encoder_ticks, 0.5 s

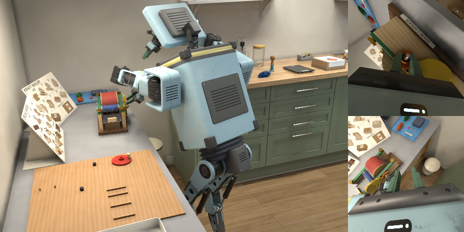R joints 131 28 -87 85 -98 67 35, 651 -79 1187, 60 30 -74, 45 -90 0, 29. L joints 115 6 -115 82 -135 93 -15, 630 98 931, 67 50 -55, -74 36 -57, 21. Torso joints 435. Base. Camera -1204 1137 1620, 74 -57 -36, -62 -78 -4
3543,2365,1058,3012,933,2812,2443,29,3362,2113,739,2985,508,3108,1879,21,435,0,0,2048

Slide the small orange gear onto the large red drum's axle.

3543,2365,1058,3012,933,2812,2443,29,3362,2115,737,2988,503,3108,1883,36,435,0,0,2048
